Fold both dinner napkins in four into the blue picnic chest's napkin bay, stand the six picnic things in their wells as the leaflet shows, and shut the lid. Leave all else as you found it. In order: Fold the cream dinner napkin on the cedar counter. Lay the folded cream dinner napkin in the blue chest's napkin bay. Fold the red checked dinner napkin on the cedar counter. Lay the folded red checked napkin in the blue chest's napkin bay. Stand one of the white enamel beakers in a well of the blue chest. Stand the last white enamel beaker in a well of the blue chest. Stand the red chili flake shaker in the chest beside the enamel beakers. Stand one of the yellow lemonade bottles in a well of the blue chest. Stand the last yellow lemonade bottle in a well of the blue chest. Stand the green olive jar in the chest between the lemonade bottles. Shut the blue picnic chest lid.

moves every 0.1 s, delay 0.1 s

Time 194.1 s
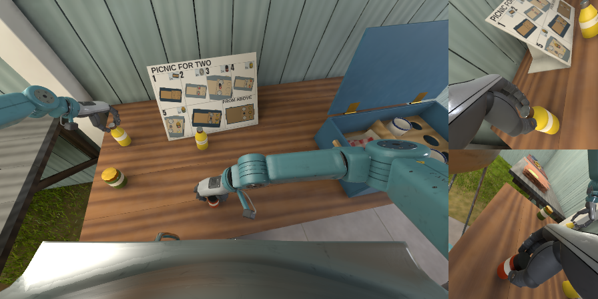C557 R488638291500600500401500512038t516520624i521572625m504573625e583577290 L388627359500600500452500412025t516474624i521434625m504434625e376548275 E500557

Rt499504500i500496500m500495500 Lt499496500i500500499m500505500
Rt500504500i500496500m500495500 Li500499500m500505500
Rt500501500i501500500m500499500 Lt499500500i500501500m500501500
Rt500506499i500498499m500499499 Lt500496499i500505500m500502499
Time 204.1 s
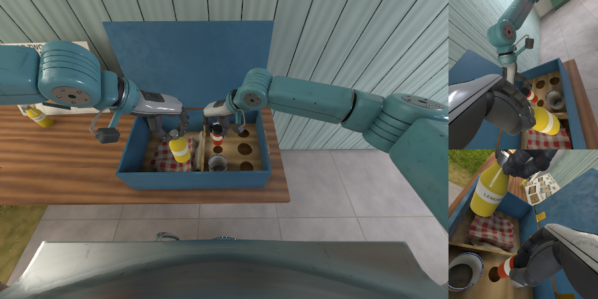C557 R491612340500600500413500549029t515524625i521567625m504568625e579559300 L466586317499600500418499442017t516471624i521438625m504440625e379524279 E500557

hold
hold
hold
R500512500
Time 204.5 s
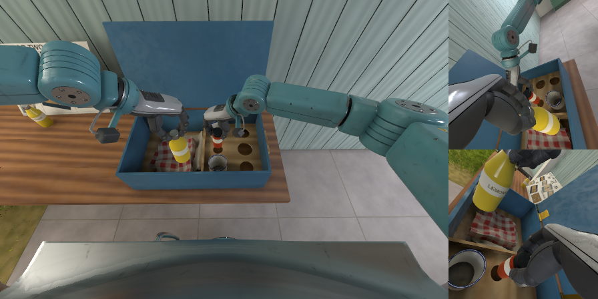C557 R491615340500600500412500548029t515524625i521567625m504568625e578561300 L466586317500600500418500442017t516471624i521438625m504440625e379524279 E500557

R499523500
R499523500
R500514501
R500508500
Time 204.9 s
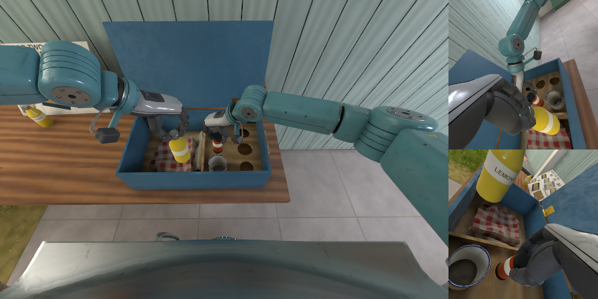C557 R491623340500600500412501548029t515524625i521567625m504568625e577564299 L466586317500600500418499442017t516471624i521438625m504440625e379524279 E500557

R500505499
R500503499
hold
hold
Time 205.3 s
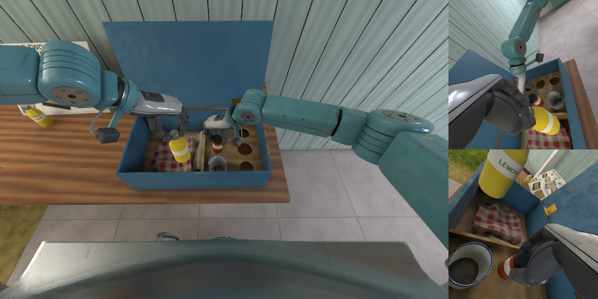C557 R491625340500600500412500548029t515524625i521567625m504568625e577565298 L466586317500600500418500442017t516471624i521438625m504440625e379525279 E500557

hold
R500505500
R500512500
R499520500e496507498
R500524501e495508497
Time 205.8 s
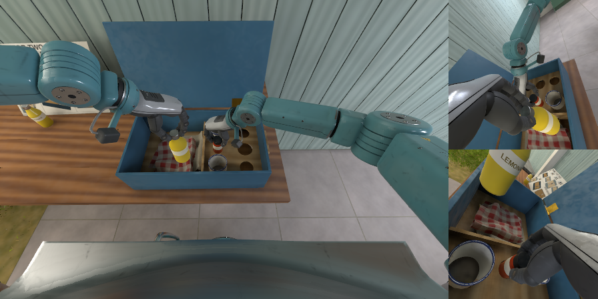C557 R491628340500600500412500548029t515524625i521567625m504568625e576567298 L466586317500600500418500442017t516471624i521438625m504440625e379525279 E500557

R500519500e496507497
R500511500
R500504500
Lt499489497m500502499
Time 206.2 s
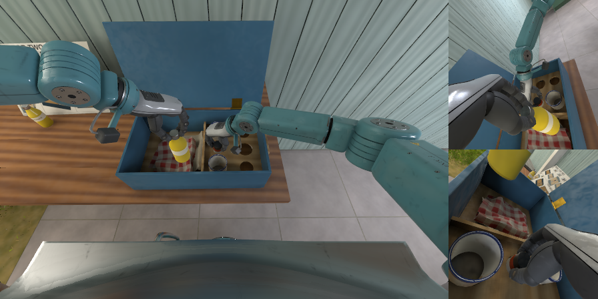C557 R491635340500600500412501548029t515524625i521567625m504568625e574569297 L466586317500600500418500442017t516471624i521438625m504440625e379524279 E500557

hold
hold
Rt500507499i500497500m500498500 L500499500
R500500500t500499500i500499500m500499500 L500498500
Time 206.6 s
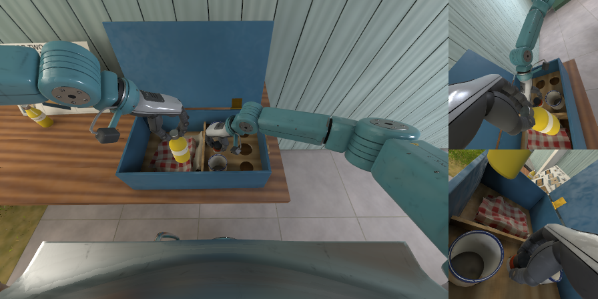C557 R491635340500600500412500548029t515524625i521567625m504568625e574570297 L466586317500600500418500442017t514471624i521438625m504440625e379525279 E500557

Ri500501500m500501500
R500499500t500498500i500501500m500502500
R500494500t500498500i500503500m500503500
R500486500t500497500i500503500m500503500 Lt502489497m500503499
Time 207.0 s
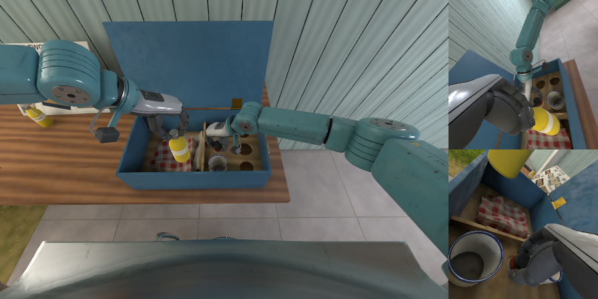C557 R491635340501600500412501548033t515522625i521569625m504570626e574569297 L466585317500600500418500442017t514471624i521438625m504440625e379524279 E500557

R500474500t500494500i500507500m500507500
R500464500i500507500
R501455500t500497500i500505500
R504452500 L503500502
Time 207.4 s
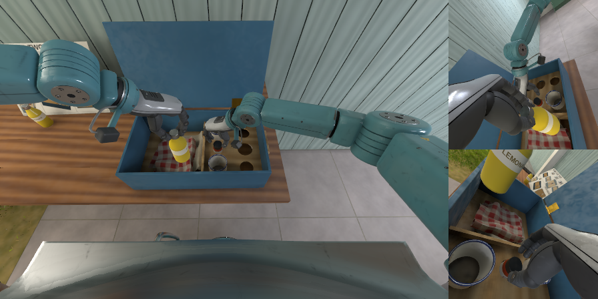C557 R491625340500600500412500548043t515517625i521575625m504575626e576565299 L466585317500600500418500442017t515471624i521438625m504440625e379524279 E500557

R516460498500501500500e520478502 L512500509
R530472497e530482496 L522500518500501500500
R543482496500502500500e539487488 L531501525
R550488495e543491481 L535502529500502500500
